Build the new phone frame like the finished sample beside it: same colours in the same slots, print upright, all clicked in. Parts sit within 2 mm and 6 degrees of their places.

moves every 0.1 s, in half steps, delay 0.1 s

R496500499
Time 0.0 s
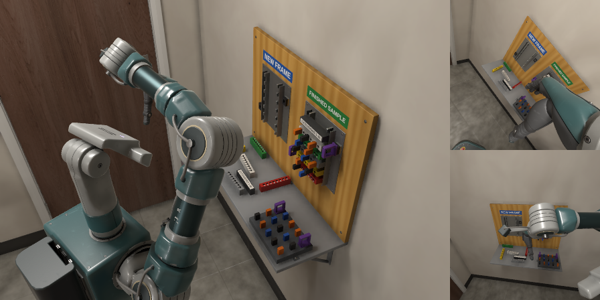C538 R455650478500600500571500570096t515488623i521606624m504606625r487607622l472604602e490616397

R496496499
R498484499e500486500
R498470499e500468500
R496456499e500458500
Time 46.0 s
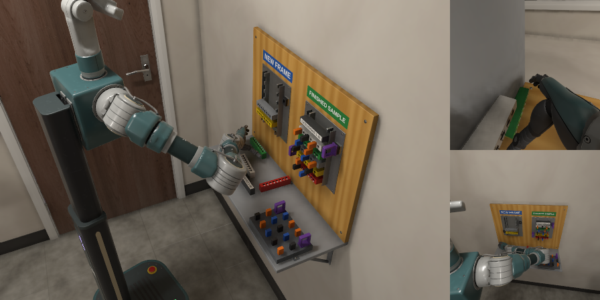C538 R525765586577557530464500593096t515469612i521623612m504624613r488624610l471620589e495705474

R514512505t500506504i500496502m500497501
R510510506t500498499i500501500m500501500
Rt500499500m500501500
Rt500497498
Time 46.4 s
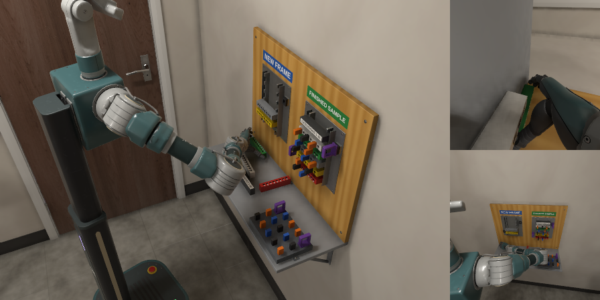C538 R529768588577557530464499593096t515473614i521620614m504622614r488624610l471620589e494707476

Rt499500500i500499501m500498501r500499501l500499501
Rt500506503i500493505m500493505r500493505l501494506
Rt500511507i500488508m500488508r500488508l501490509
Rt500510506i500489507m500489507r500489508l501490509
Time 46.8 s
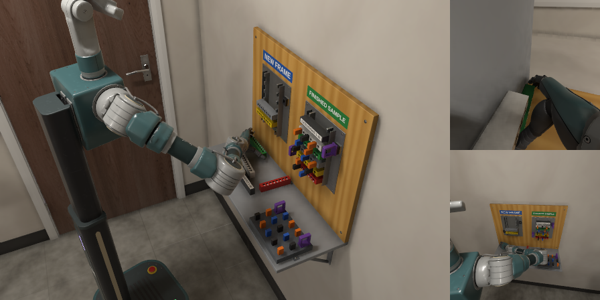C538 R529768588577557530464499593096t515473614i521619616m504619617r488620613l471617593e494707476

Rt500504503i500500499m500495503r500496503l500495504
Rt500498498i500499500m500501499r500497502l500497502
Rt500504501i500496501m500500499
Rt500509503i500492503m500497499
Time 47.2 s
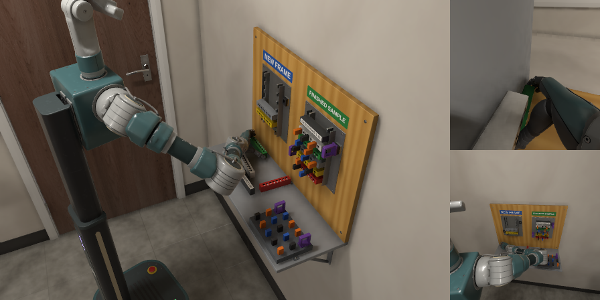C538 R529768588577557530464499593096t515476616i521615618m504615621r488612619l472607600e494707476

Rt499510504m500496500
Rt499512504i500490505m500493503r500497502l499500500
Ri500489505m500492503
Rt499509503
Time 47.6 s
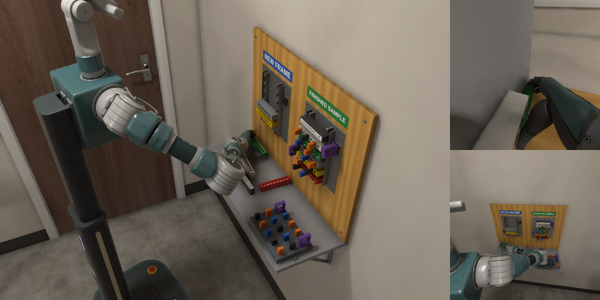C538 R529768588577557530464499593096t515480619i521615619m503615620r488610620l472605602e494707476

Rm501491502l500501500
hold
hold
R494492499500502498500
